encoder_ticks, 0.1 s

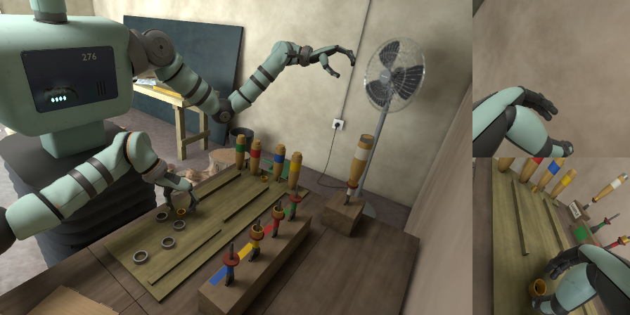R joints 46 14 -70 113 43 -99 81, 325 98 29, 1 -1 -100, 76 65 1, 36, tips 12 15 105, 20 64 106, 5 63 105. L joints 25 38 54 99 67 -67 25, 494 622 352, 85 -8 -52, -47 -56 -68, 42, tips 13 -12 105, 20 -66 106, 5 -66 105. Torso joints 252. Base. Camera 774 -250 491, -54 69 -48, 77 64 5
2567,2209,1249,3334,2533,922,2974,36,12,15,105,20,64,106,5,63,105,2328,2484,2666,3176,2815,1283,2337,42,13,-12,105,20,-66,106,5,-66,105,252,0,0,2048

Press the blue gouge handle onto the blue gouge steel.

2567,2210,1248,3333,2533,923,2974,36,12,16,105,20,64,106,5,63,105,2247,2516,2618,3261,2892,1161,2357,37,13,-14,105,20,-64,106,5,-65,105,252,0,0,2048
